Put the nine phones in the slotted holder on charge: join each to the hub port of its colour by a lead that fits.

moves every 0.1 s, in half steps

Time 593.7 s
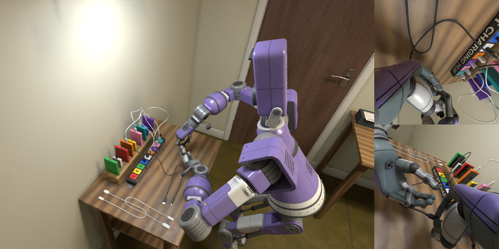C541 R514740477499600501415499447000t517537606i519555608m507545563r490542556e591681539 L513733464459470586501405468020t515470624i524436625m506436625r490460566e524701347

R474486491510440493500
R474486491514442492500
R474484491516442491500
R476484490518444491500
R476482488520442490500e432476457
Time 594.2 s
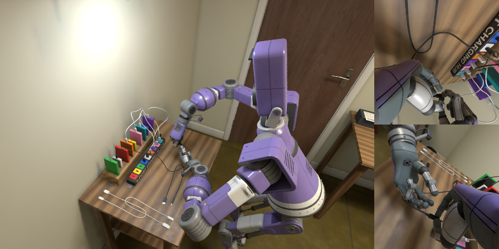C541 R508736476502599514452513413000t517537606i519555608m507545563r490542556e577676532 L513733464459470586501405468020t515470624i524436625m506436625r490460566e524701347

R476484490522444490500e433474452
R476486490520446490500e438478451
R479486491518450491500
R483488492517458493500
R488490495513468496500
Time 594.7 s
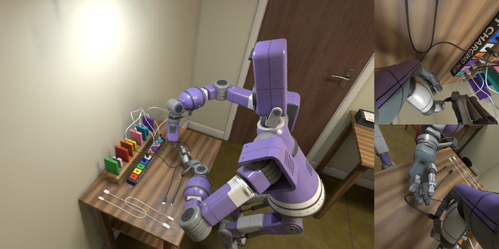C541 R502732474500595530496530405000t517537606i519555608m507545563r490542556e562671520 L513733464459470586501405468020t515470624i524436625m506436625r490460566e525701347

R493496498508482498500
hold
hold
hold
hold
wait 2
